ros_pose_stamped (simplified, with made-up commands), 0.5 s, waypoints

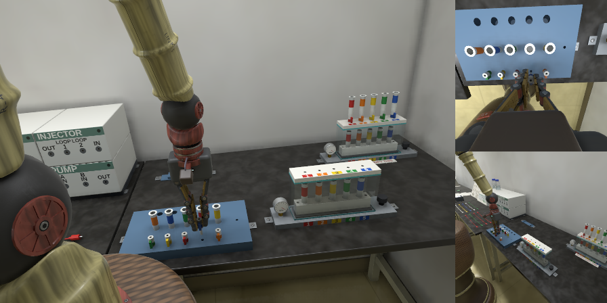R 325 -249 894, 1 0 -100, -28 -96 0, 11. Base. Camera -278 -142 1352, 86 -28 -43, -35 -93 -9
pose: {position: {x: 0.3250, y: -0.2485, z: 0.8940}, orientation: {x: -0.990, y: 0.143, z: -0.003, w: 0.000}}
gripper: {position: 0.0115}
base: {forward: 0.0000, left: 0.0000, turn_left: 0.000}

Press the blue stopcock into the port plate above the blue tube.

pose: {position: {x: 0.3193, y: -0.2927, z: 0.9917}, orientation: {x: -0.990, y: 0.143, z: -0.001, w: 0.001}}
gripper: {position: 0.0003}
base: {forward: -0.0001, left: -0.0002, turn_left: 0.000}
